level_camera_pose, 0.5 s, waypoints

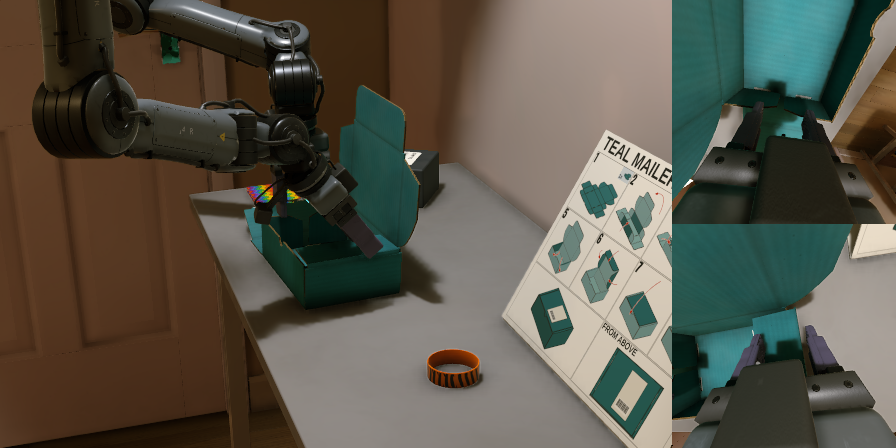R 18 611 1544, 55 81 20, 33 1 -94, 60. L -79 628 1740, 2 100 0, -94 2 -33, 56. Base. Camera 706, -1 36 93, 100 4 0
R505653636555581520533501406060 L480657685502600500406502467056 B500500500

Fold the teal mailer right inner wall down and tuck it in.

R504663638552583520533502406013 L480659686500600500406500467059
